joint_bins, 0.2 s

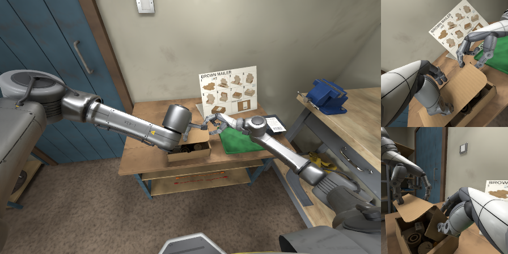R joints 18 46 -27 87 -56 37 135, 609 -182 139, 5 74 -67, 78 39 48, 26, tips 15 30 134, 25 73 136, 7 72 135, -11 44 70. L joints 88 31 -100 118 36 -74 109, 574 -70 175, 6 -1 -100, -97 22 -6, 60, tips 12 -13 134, 25 -89 135, 7 -89 135, -11 -44 71. Torso joints 669. Base. Head -9 46. Camera 135 -15 669, 69 -11 -72, -16 -99 0

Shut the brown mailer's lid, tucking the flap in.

129 130 129 129 129 129 130 62 128 127 128 128 129 128 128 130 127 128 128 128 125 127 119 133 99 119 143 138 128 126 128 128 129 128 128 129 128 128 128 128 126 128 128 128 128 128
